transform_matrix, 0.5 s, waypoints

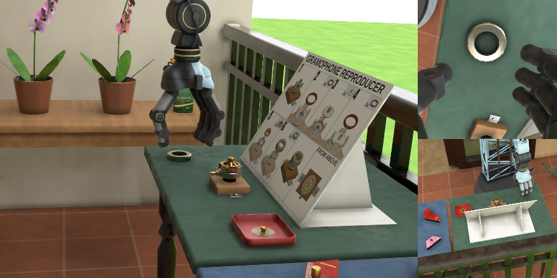R 585 -136 64, 2 -1 -100, 100 5 2, 77, tips 0 -55 176, 30 47 178, 0 45 178, -30 47 178. Camera -1 -1462 453, 42 87 -26, 90 -42 5
matrix: -0.054 0.998 0.024 0.585 0.999 0.054 -0.006 -0.136 -0.007 0.024 -1.000 0.064; gripper: 0.077; thumb: 0.000 -0.055 0.176; index: 0.030 0.047 0.178; middle: 0.000 0.045 0.178; ring: -0.030 0.047 0.178

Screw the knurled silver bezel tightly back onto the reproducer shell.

matrix: -0.219 0.976 -0.002 0.583 0.976 0.219 0.001 -0.112 0.001 -0.002 -1.000 0.055; gripper: 0.070; thumb: 0.000 -0.050 0.176; index: 0.030 0.044 0.178; middle: 0.000 0.044 0.178; ring: -0.030 0.044 0.178
